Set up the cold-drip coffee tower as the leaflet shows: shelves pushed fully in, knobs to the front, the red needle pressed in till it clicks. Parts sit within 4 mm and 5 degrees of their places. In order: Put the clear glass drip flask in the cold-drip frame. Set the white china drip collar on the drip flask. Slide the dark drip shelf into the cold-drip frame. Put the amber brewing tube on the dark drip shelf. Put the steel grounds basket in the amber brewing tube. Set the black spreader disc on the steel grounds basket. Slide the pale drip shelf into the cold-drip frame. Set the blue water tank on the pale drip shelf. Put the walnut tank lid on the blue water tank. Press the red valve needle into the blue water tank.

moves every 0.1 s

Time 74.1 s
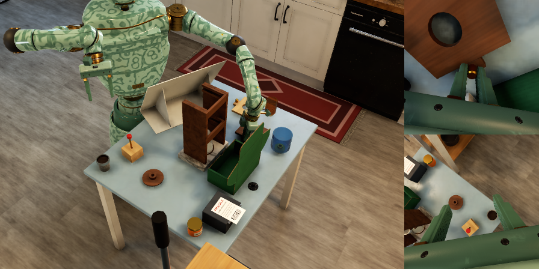C546 R411738530514584447403501476067e333703570 L556842580486599497516499401015e543754642

L497465503500502500500
L493459505500504500500e510472512
L490456507501506500500
L487453510501508501500
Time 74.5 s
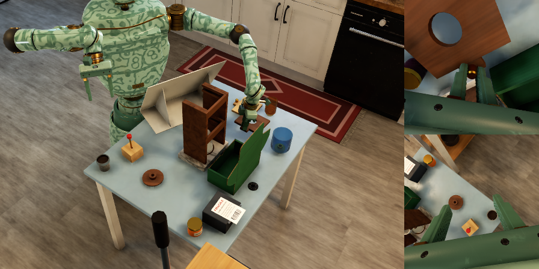C546 R411738530514584447403501476067e333702570 L553825582487599498510499400015e547743647

L484450512501509501500
L483448513501510500500
L482448513501511500500
L482448513501511500500
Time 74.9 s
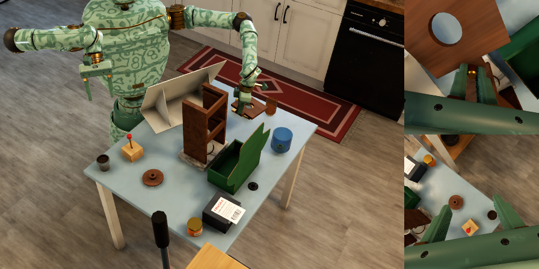C546 R411738530514584447403501476067e333702570 L546803587486599500495499400015e550733656

L483448513501511501500
L483447513501510501500
L482448513501510500500
L482448513501511500500
